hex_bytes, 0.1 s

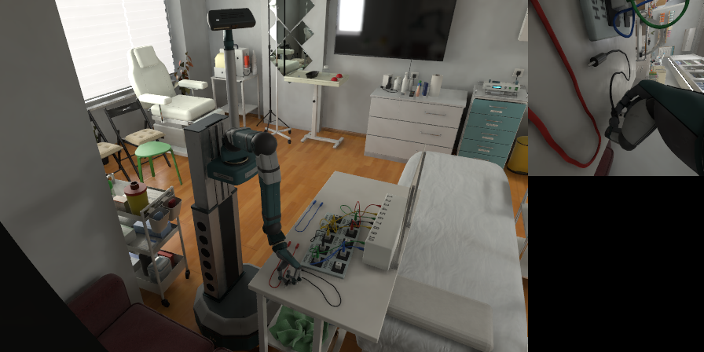R 65 1050 967, -26 76 -60, 92 0 -40, 1, tips 18 34 106, 19 58 107, 6 43 67. Base. Camera 1915, -1 49 87, 100 3 0

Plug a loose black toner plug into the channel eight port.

7DC8017D4800800800FFF7F77EF8047FA80980C800800800800800800
